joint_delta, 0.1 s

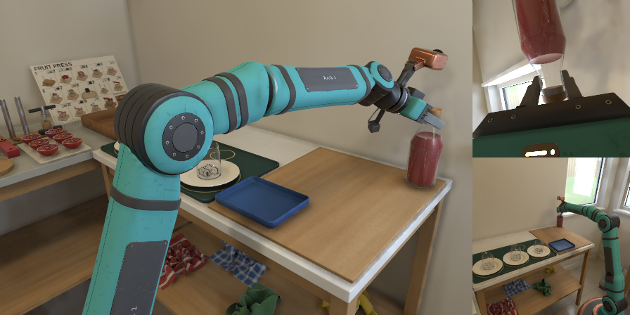R joints 14 17 80 -43 34 51, 956 -301 195, 66 -55 -51, 63 77 0, 42. Camera -60 -451 500, 72 57 -40, 61 -79 -4

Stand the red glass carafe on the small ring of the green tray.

R473462521485526521490
